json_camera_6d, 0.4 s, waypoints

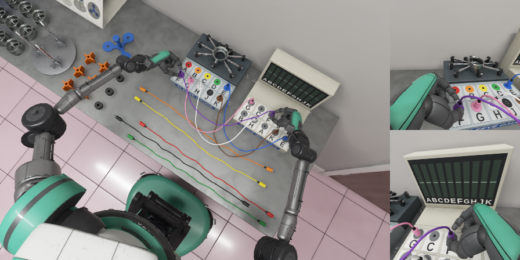R 318 -60 1008, -50 -26 83, 66 -73 17, 9, tips 15 30 124, 15 64 126, 6 44 73, -10 40 65, -21 39 59. L -70 -243 1049, 62 43 66, -43 89 -17, 8, tips 16 -31 124, 16 -64 125, 7 -42 72, -10 -41 63, -22 -39 58. Base. Camera 1877, 0 -22 -98
{"right": {"position": [0.318, -0.060, 1.008], "rotation": [-0.561, -0.630, -0.537, 0.657, -0.733, 0.174], "gripper": 0.009, "thumb": [0.015, 0.030, 0.124], "index": [0.015, 0.064, 0.126], "middle": [0.006, 0.044, 0.073], "ring": [-0.010, 0.040, 0.065], "little": [-0.021, 0.039, 0.059]}, "left": {"position": [-0.070, -0.243, 1.049], "rotation": [0.662, 0.178, -0.728, -0.428, 0.887, -0.171], "gripper": 0.008, "thumb": [0.016, -0.031, 0.124], "index": [0.016, -0.064, 0.125], "middle": [0.007, -0.042, 0.072], "ring": [-0.010, -0.041, 0.063], "little": [-0.022, -0.039, 0.058]}, "base": [0.000, 0.000, 0.000]}

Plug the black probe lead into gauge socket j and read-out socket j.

{"right": {"position": [0.320, -0.030, 0.937], "rotation": [-0.673, -0.658, -0.336, 0.647, -0.745, 0.161], "gripper": 0.009, "thumb": [0.015, 0.030, 0.124], "index": [0.015, 0.065, 0.126], "middle": [0.006, 0.044, 0.073], "ring": [-0.010, 0.040, 0.066], "little": [-0.021, 0.039, 0.059]}, "left": {"position": [-0.106, -0.249, 0.990], "rotation": [0.777, 0.293, -0.558, -0.445, 0.882, -0.157], "gripper": 0.008, "thumb": [0.015, -0.031, 0.124], "index": [0.015, -0.064, 0.125], "middle": [0.007, -0.044, 0.074], "ring": [-0.010, -0.041, 0.066], "little": [-0.021, -0.039, 0.059]}, "base": [0.000, 0.000, 0.000]}
